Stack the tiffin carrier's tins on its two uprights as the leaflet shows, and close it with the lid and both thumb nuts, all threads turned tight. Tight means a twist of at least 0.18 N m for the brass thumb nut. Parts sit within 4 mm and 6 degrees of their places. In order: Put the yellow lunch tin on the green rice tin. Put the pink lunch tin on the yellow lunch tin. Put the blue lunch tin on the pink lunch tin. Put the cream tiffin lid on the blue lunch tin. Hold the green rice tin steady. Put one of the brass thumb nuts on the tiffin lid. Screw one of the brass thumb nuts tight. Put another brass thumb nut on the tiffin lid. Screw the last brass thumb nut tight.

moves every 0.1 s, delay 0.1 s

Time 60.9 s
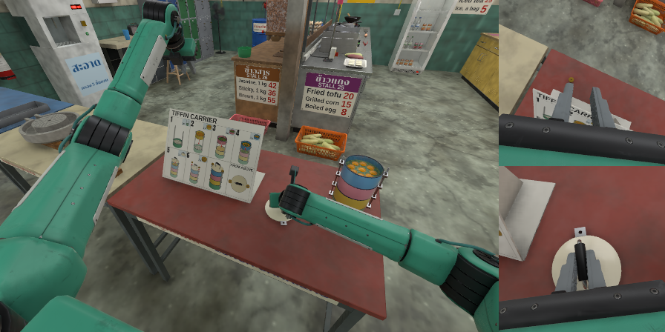C539 R528647384498573568600500504014e606602291 L445557457507580560599500488025e419564349

R500485499
R501479499
R501477499
R500479499
R500484499
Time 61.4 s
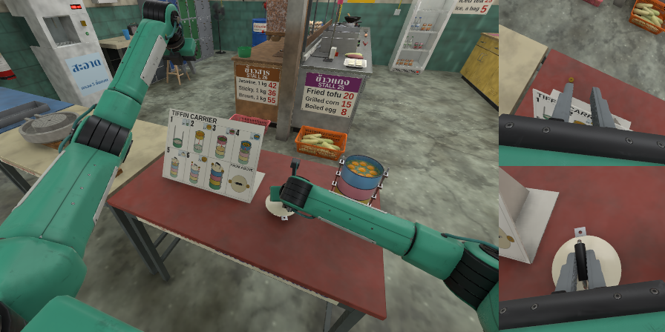C539 R528638384498573568600500504014e607598293 L445557457507580560599500488025e419564349

R501491499
hold
hold
hold
R503488498500498500500
R507477497500496500500
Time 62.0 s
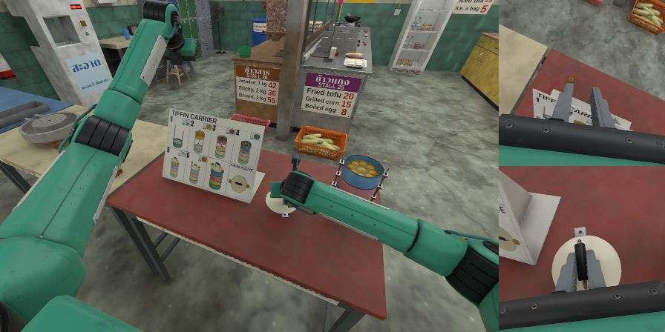C539 R528636384498573568600499504014e608596293 L445557457507580560599500488025e419564349

R511464496500495501500
R514457496500493501500e520476497
R516450495501491500500e523470496
R518449494501491500500
R521449494500490500500
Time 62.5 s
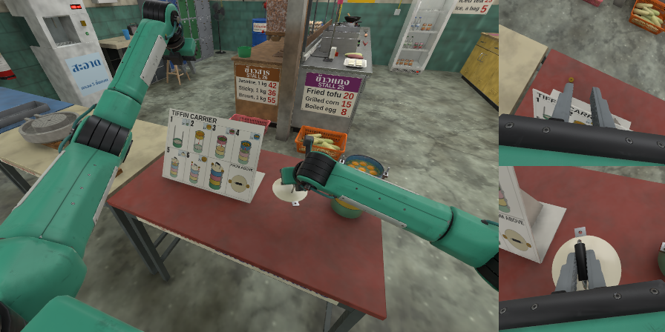C539 R535615382489573568599500516014e619583290 L445557457507580560599500488025e419564349

R523451494500489500500
R526453493500488500500
R529455492500487500500
R533458490500485501500
R537463489501483501500
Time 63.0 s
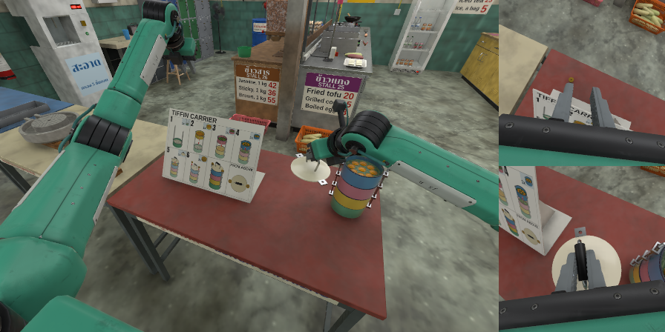C539 R549590379475573563593499538014e632571282 L445557457507580560599500488025e419564349

R540471489501482500500
R541479488500482500500
R541488488500482500500
R541496488501481500500
R541503487501481500500
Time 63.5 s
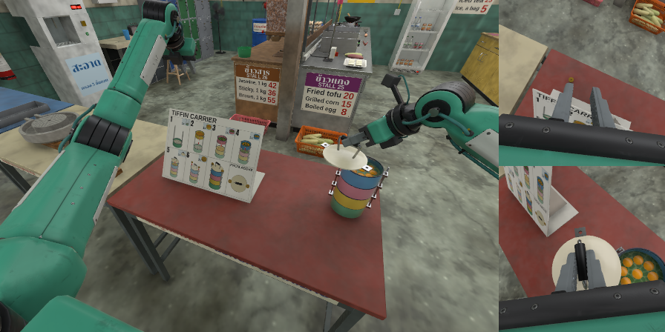C539 R570579373455573552575500566014e643570269 L445556457507580560599500488025e419564349

R540508487500482500500
R537511488500483499500
R533512489500484499500
R525510491500487500500
R517507494501491500500
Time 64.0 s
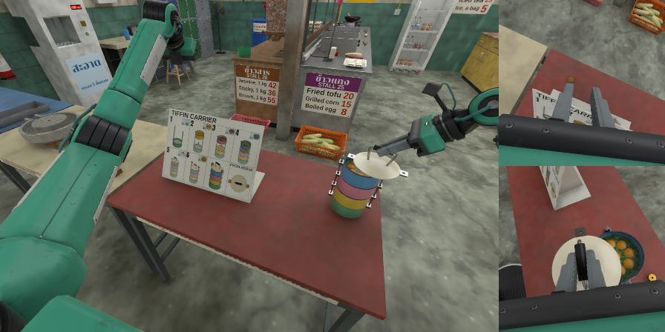C539 R590585367440573534549500587014e646574262 L444556457507580560599500488025e419564349

R508504496
hold
hold
hold
hold
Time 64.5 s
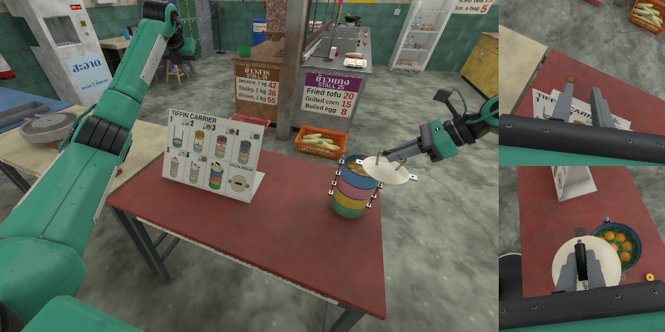C539 R592586367439573532546499589014e647575262 L444556457507580560599500488025e419564349

hold
R499498499
hold
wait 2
R500489498
R500480496500499501500
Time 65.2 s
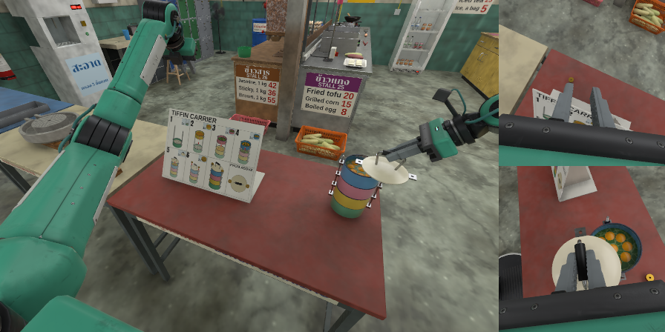C539 R592585367439573532546499589014e646574262 L444556457507580560599500488025e419564349

R500477494
R500481494
R501488496
R500495498
hold
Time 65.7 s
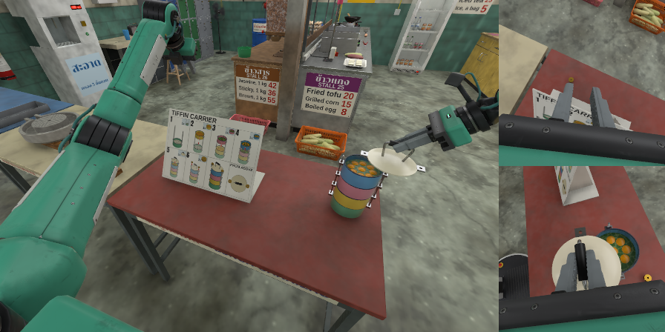C539 R592577365438572532545500589014e647571262 L444556457507580560599500488025e419564349

hold
R499504509
R498510519
R496515527
R496516530
R496517531
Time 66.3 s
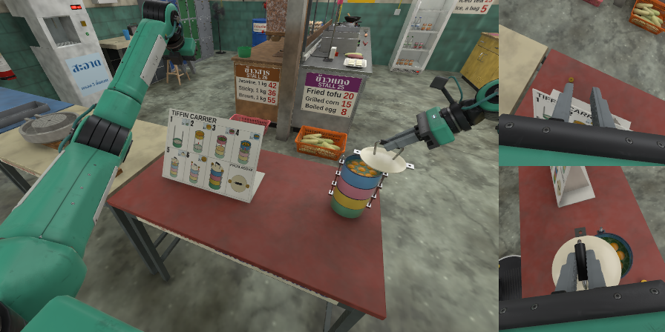C539 R591583376438572531545500589014e641573271 L445557457507580560599500488025e419564349

R497517529
R498518521
R498519513
R500517505
R500514501
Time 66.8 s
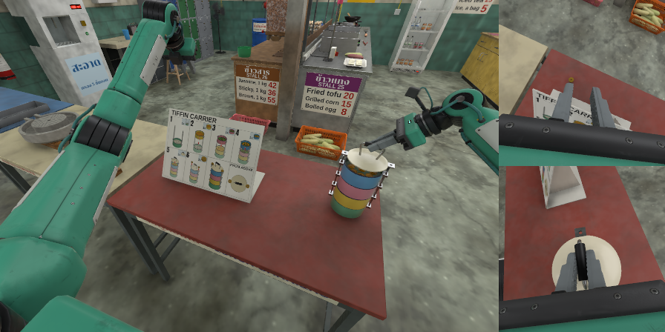C539 R590593386438572531545500589014e635575278 L444556457507580560599500488025e419564349

R501512498
R500511498
R500506499
R500502499
hold
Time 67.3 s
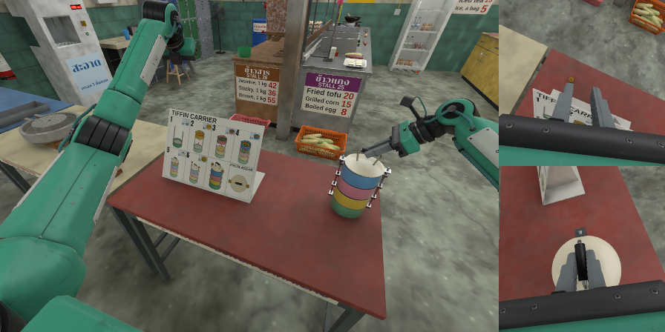C539 R590598387439573531545499589014e635577278 L444556457507580560599500488025e419564349

hold
R500501499500499501522
hold
hold
R500499498501500501500
R500497498
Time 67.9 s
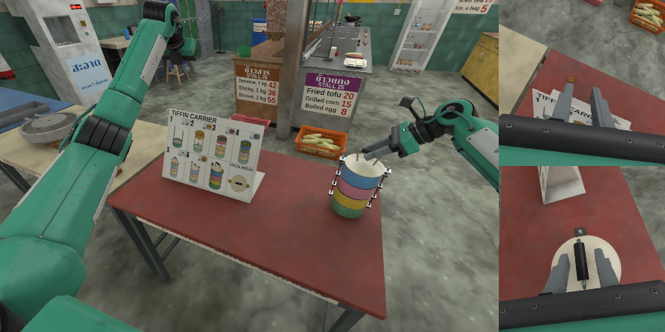C539 R590598387438572531544500590036e634578278 L445557457507580560599500488025e419564349

R502489498
R504479497e501487501
R511473493
R518472489
R520477488
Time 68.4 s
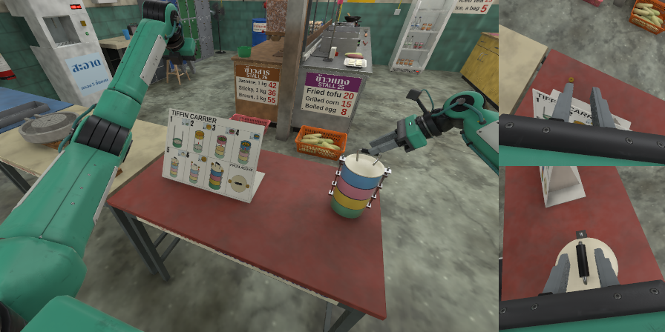C539 R593590385438572531544499590036e637572276 L444557457507580560599500488025e419564349

R516485490
R508492495
hold
hold
R500499498
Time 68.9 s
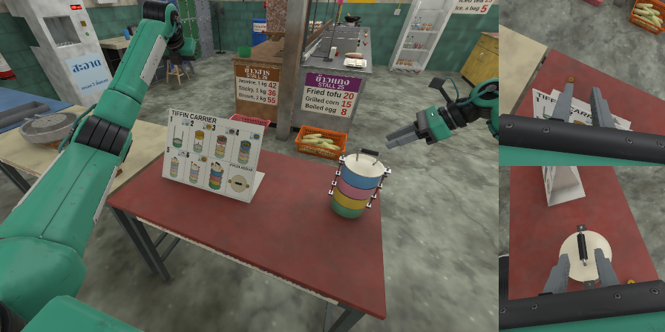C539 R599584382438572531544500590036e638570275 L444557457507580560599500488025e419564349

R500499498
Le499495500
Le490490497
Le486485496
Re497501503 Le484481495
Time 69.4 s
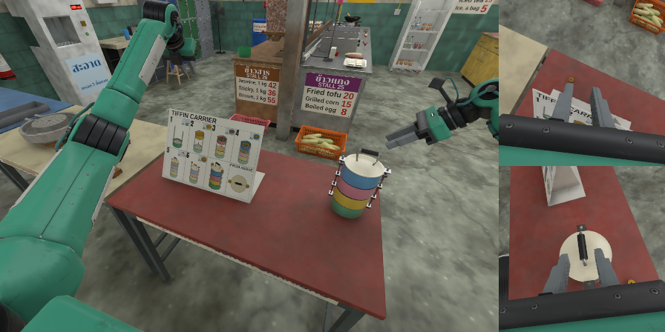C539 R599585382438572531544500590036e639571275 L445557457507580560599500488025e417563349

Le479474493
L498499497e484477494
Le492481497
Le494480497
Le495480497
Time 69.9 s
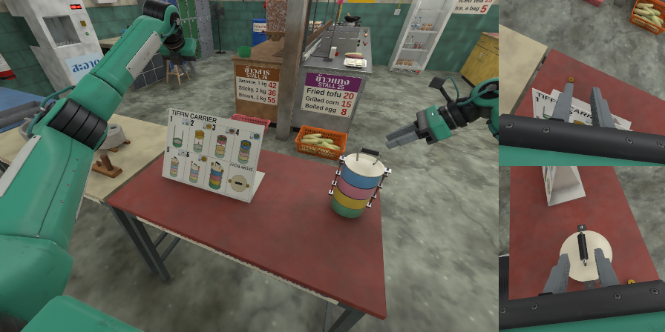C539 R599584382438572531544500590036e638571275 L445557457507580560599500488025e407551345

Le496482496
L499499498e497482496
Le499482497
Le500481496
Le502481497
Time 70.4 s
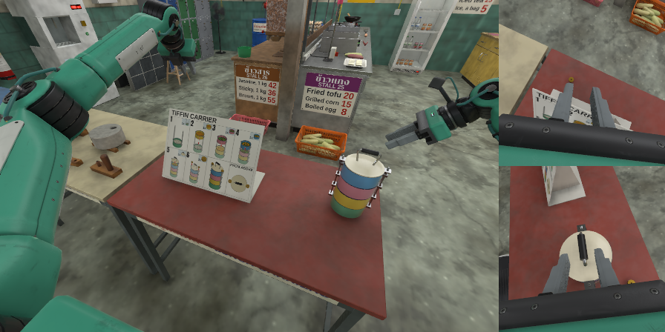C539 R599584382438572531544500590036e638571275 L445557457507580560599500488025e404540342

hold
hold
hold
hold
B502504497
L500499498 B506511493
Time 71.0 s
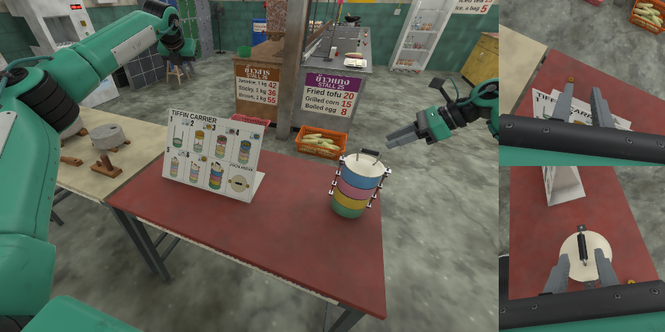C539 R599584382438572531544499590036e638571275 L444556457507580560599500488025e403538342

B511520487
B515529481
B519537476
B524544472
B527549468
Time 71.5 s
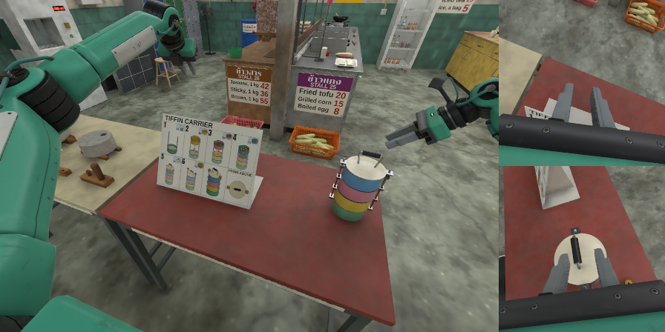C539 R599584383438572531544499590036e638571276 L444556457507580560599500488025e403538342

B530554465
B532557462
B533560461
B533561460
B533560460
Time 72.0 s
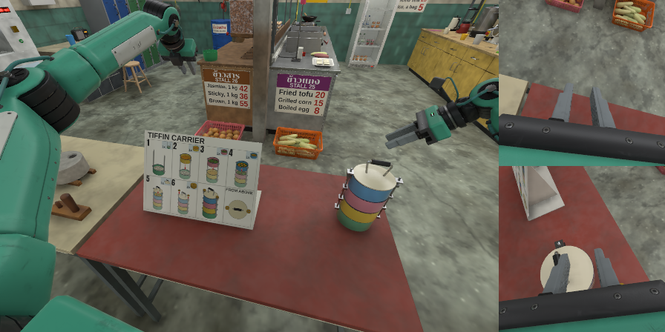C539 R599585382438572531544500590036e637571275 L445556457507580560599500488025e403538346

B532558462
B531555464
B528551466
B525546470
L501497497500500500500 B521540475
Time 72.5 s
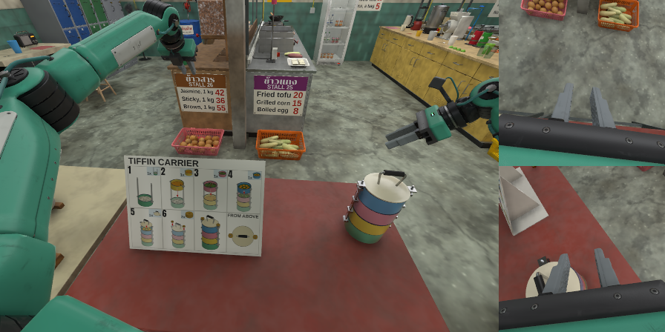C539 R599585382438572531544500590036e639571274 L445557457507580560599500488025e404538341

L501497497 B517532479
B513524484
B508515490
hold
hold
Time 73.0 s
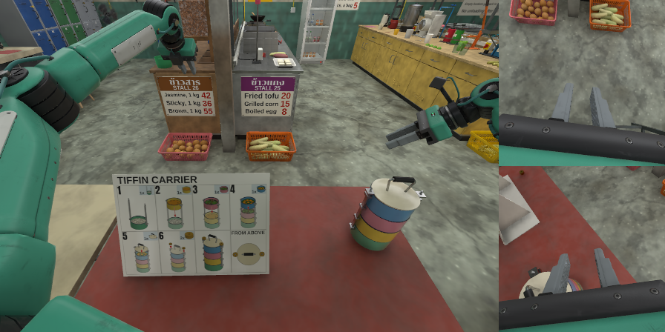C539 R599585382438572531544500590036e639571274 L445557457507580560599500488025e404537341

hold
hold
hold
hold
hold
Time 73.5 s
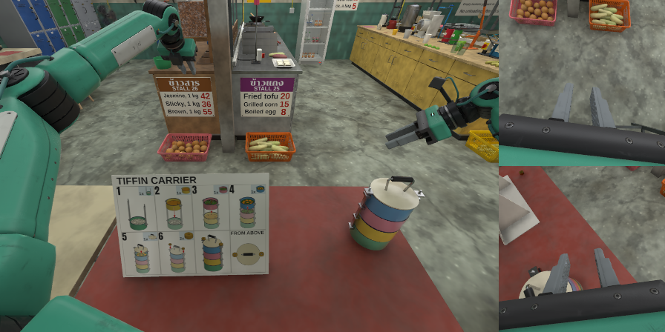C539 R599584382438572531544500590036e638571275 L445557457507580560599500488025e404538342

hold
hold
hold
R502494494501503501497 L500499499501511508500
R505488489501507501500 L500499498502523518500
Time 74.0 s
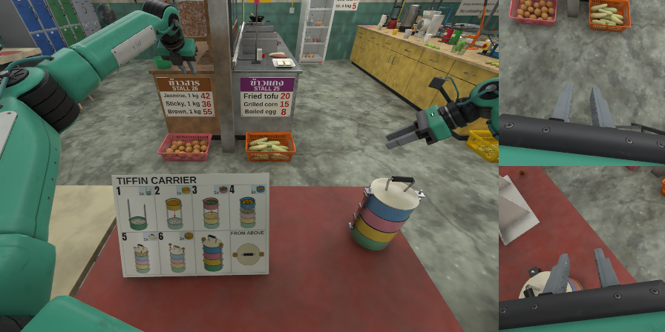C539 R599584382438572531545500589035e639571273 L445556457507580560599501487025e404538342

R511485481502510502497 L501498497503532524500
R514485474503513503492 L501497497504537527500
R518491467504515504500 L500498498504539529500
R520497462504515504496 L500499499504540530500
R522504460503515504500 L500499499504539529500
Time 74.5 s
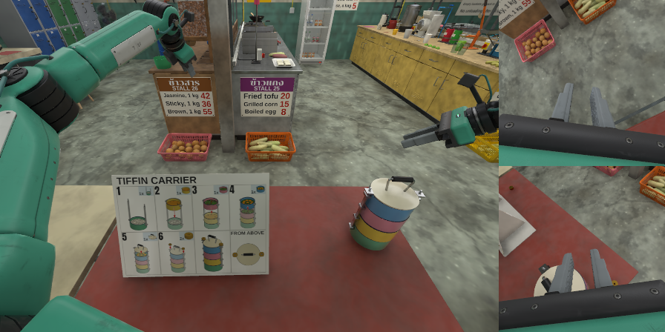C539 R606579370444567549564498577021e652573252 L445556457507580560561544434025e404537342

R522511460503516504500 L500499499504539529500
R521518462503516503500 L499499499504539529500
R520522464503515503500 L500499498503539529500
R517525469503513503500 L500499498503535526500
R514526475503512503500 L499499497502528521503
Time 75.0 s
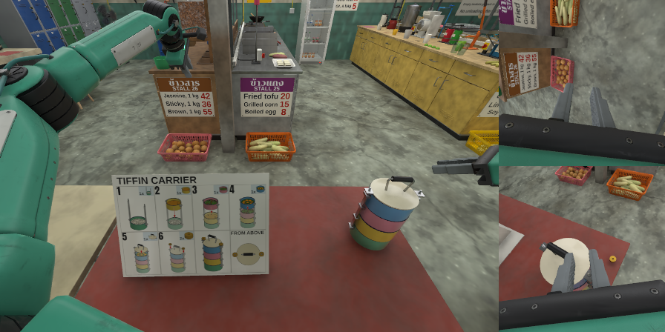C539 R617587350457560567583499555021e660575221 L445556457507580560476559423025e404537342

R509522483502509502500 L496501491499516510500
R506516489501506501500 L493504481494505500503
R502508494500503501500 L487510470489500494500
L485517461486499491504
R499499499500500500500 L483525456485498490500e469512486
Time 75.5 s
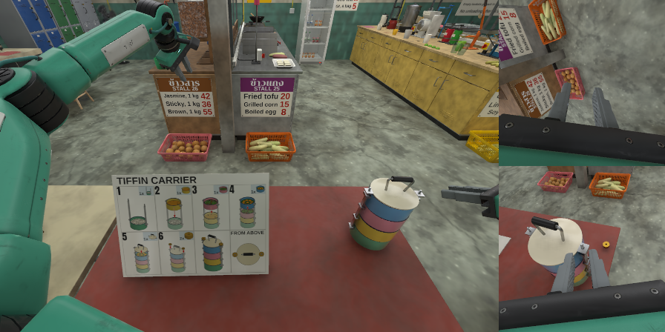C539 R621596344463557573590500544021e660574212 L441559448512586550457550425035e394539338

L484531455485498490504e467513482
L484536457485498491500
L485540458485499491503
L486542461486499492500
L487543463487499492503
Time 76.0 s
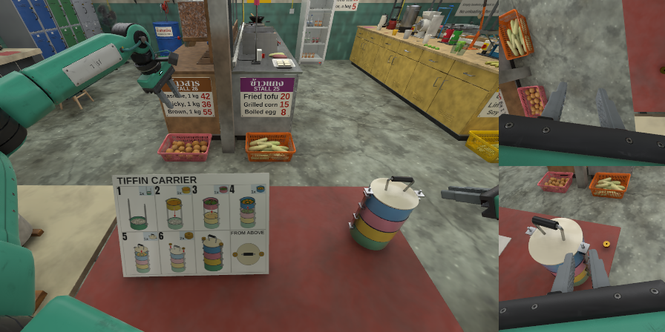C539 R621596344463557573590500544021e660574212 L433578426526592528467536413042e377548328

L488544464488499492500
L488545465489499493500
L488545467489499493500
L489546469489499493500
L490546470489499494500
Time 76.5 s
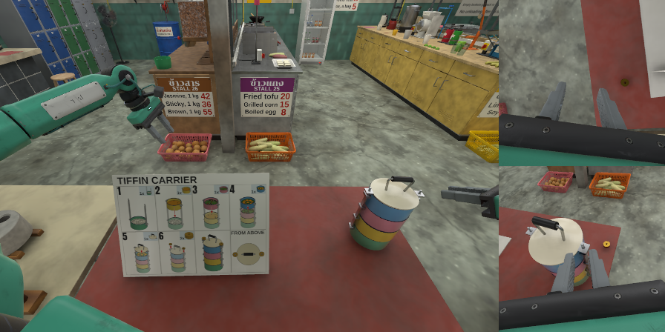C539 R621596344463557573590500544021e660574212 L427602408538592509472521406045e366558317

L490546471490499494500e490511489
L490547472490499494500e491508488
L490547473491499494500
L491545475491499494500
L492541477492499495500
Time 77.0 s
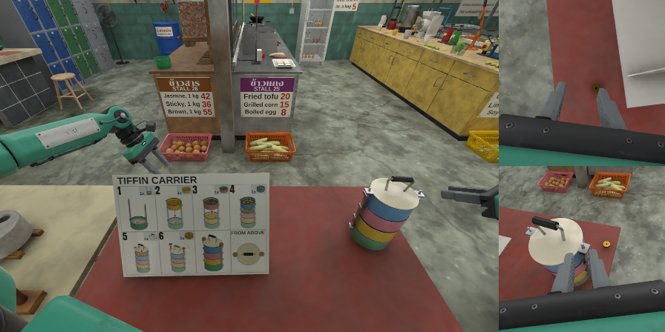C539 R621596344463557573590500544021e660574212 L422628394548587494475507403045e362563311

L494531482494499496500
L496521488496500498500
L498510494498500499500
L500503497
hold
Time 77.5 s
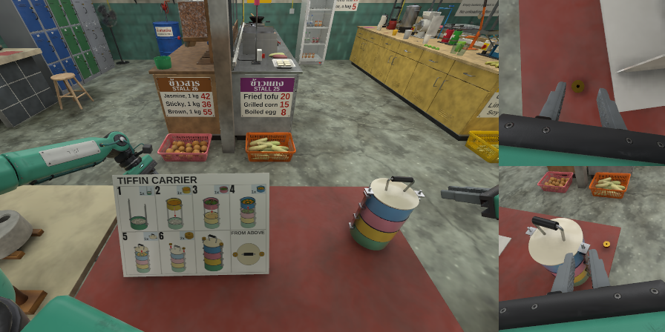C539 R621596344464557573590500544021e660574212 L420641387553584487477500403045e361566310

hold
hold
hold
L501499499
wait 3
R496505507 L504506499
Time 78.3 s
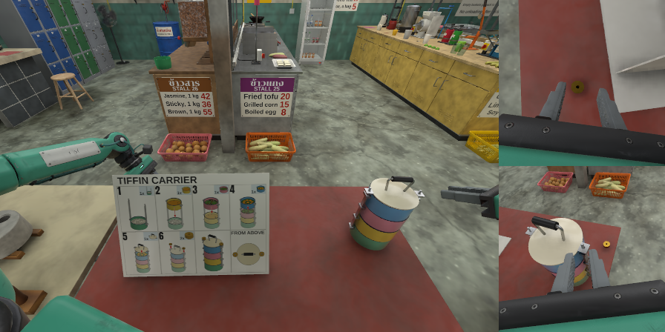C539 R621596344464557573590500544021e660574212 L420641387553584487477500403045e361566310

R493511515 L508514499
R490515519 L511522499
R491514519 L511526499
R492512516 L507524498
R494509512 L503519498
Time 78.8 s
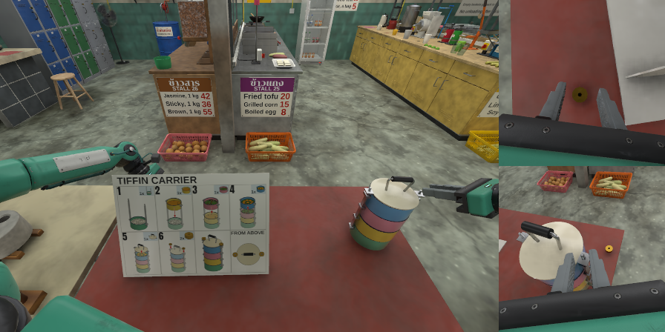C539 R617603353463557573590500545021e659580222 L425652387553584487476500403045e364570314

R496505506 L500515499
L500511499
L500506499
hold
hold
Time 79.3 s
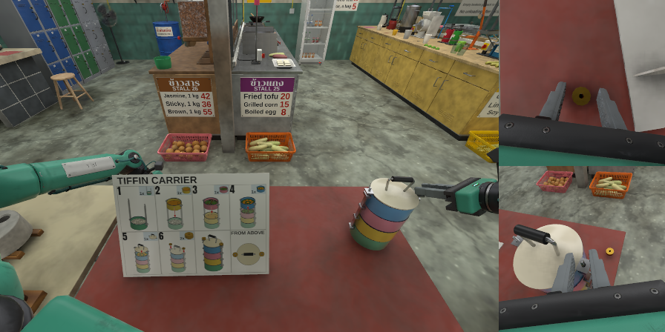C539 R616605355464557573590500544021e658581224 L425658387553584487476500403045e365572315

R500499499500500500479 L500498499500500500460
L500498499500500500460
L500499499500500500460
L501499499500500500475
L501498499
L500492499
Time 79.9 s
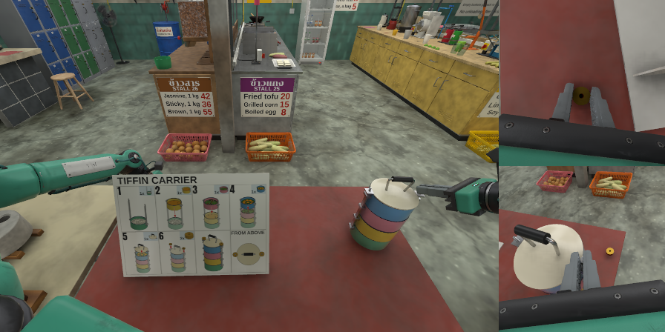C539 R616605355463557573590500545005e658581224 L425657387553584487476500403024e365572315

L500485499e499493500
L500480499
L500478499
L500480499
L500484499
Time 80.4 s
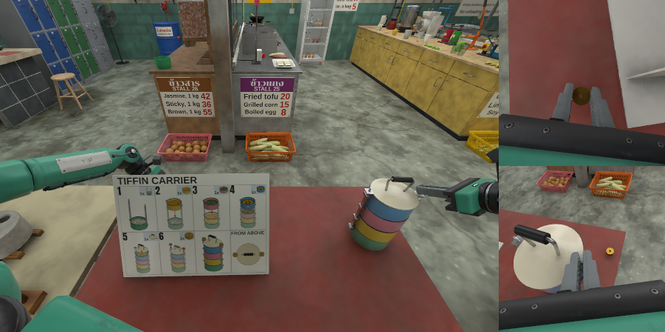C539 R616605355463557573590500545005e658581224 L425648387553584487477500403024e363568313

L500491499
hold
hold
hold
L504488501
L509476502
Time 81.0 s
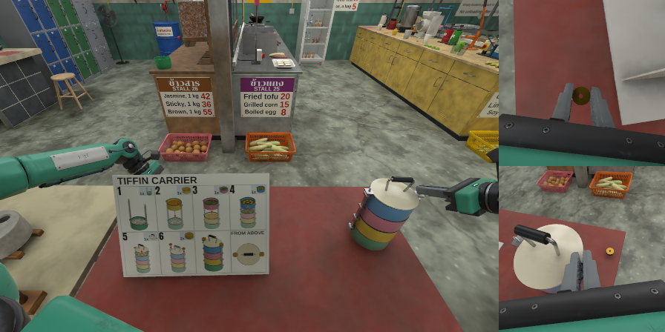C539 R616605355463557573590500545005e658581224 L425646387553584487477500403024e363567313

L515463503
L520456504
L526452504
L531452503e508488512
Re501498500 L536455501
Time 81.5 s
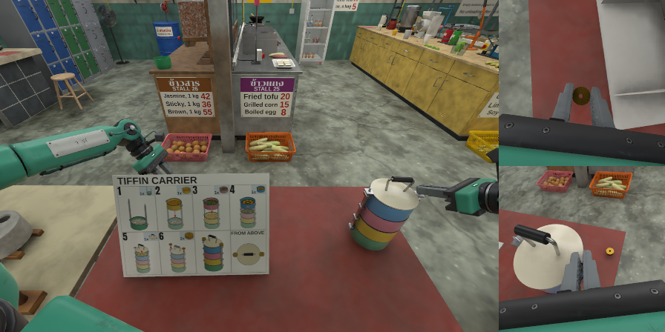C539 R616605355464557573590500544005e658581224 L437622389553584487477500403024e365562315

L539457500
L542461498
L544464497
L547468495
L549471494
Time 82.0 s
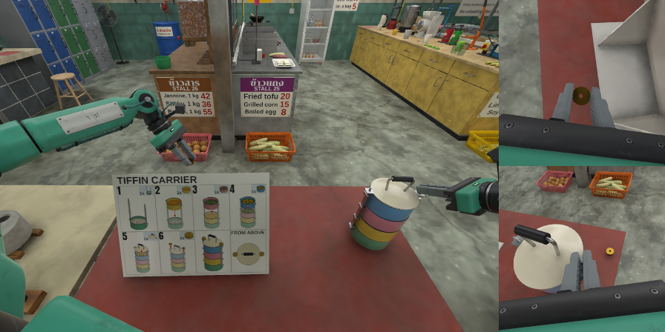C539 R616604355463557573590500545005e659580224 L460602389553584487477500403024e372557324

L551474494
L551477493e528488523
L552479492
L553480490
L554483489
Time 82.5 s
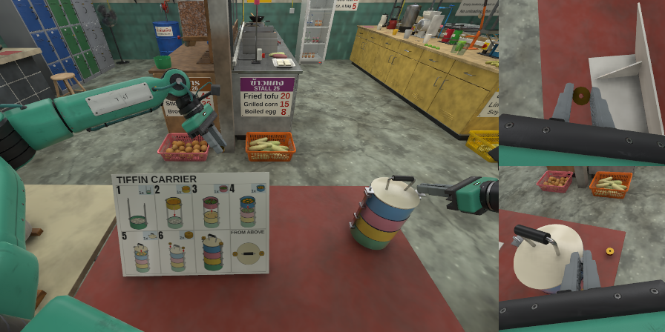C539 R616604355463557573590500544005e659579224 L485591386553584487477500403024e386551335

L554485490
L554488489
L553489488e540488519
L554491487
L554492487501500500500
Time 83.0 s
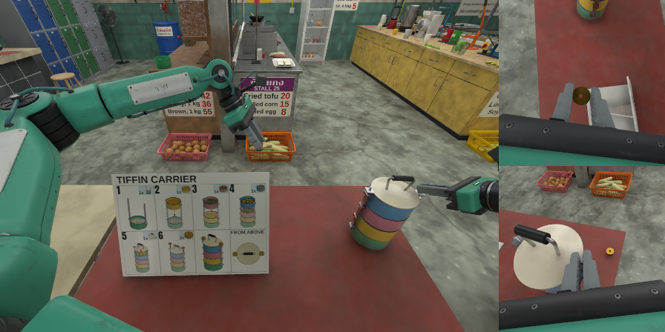C539 R615605355463557573590500545005e658580224 L517585380553584487476499403024e405546345

L554495486
L554495486
L554497485e546492509
L554498484
L553499482
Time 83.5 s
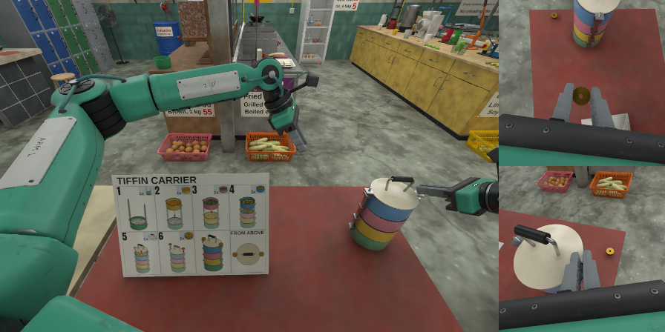C539 R615605355463557573590500545005e658580224 L544583374553584487476500403024e429542350

L552501481
L552503480
L551505479
L546508477
L541509476
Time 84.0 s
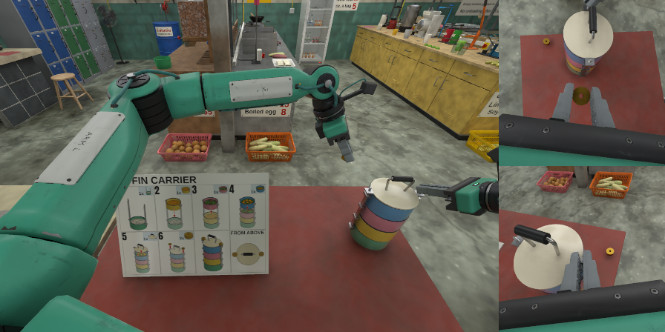C539 R615605355463557573590500545005e658580224 L572585363553584487476500403024e454542351

L530508480e530499495
L518507485e518499496
L503508492e506504500
L492512499
R499499499 L486515503
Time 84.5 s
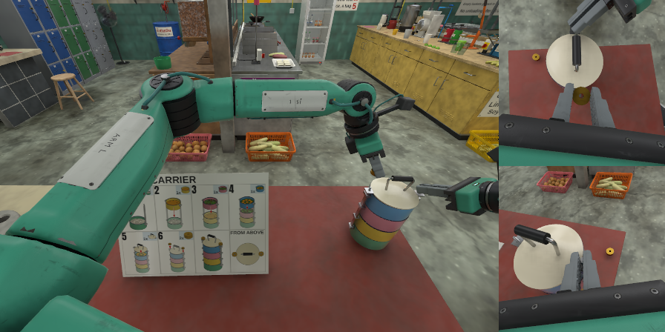C539 R615605355463557573590500545005e658580224 L582592356553584487476500403024e461543350

L484517502
L487514501
L490510501
L494505500
hold
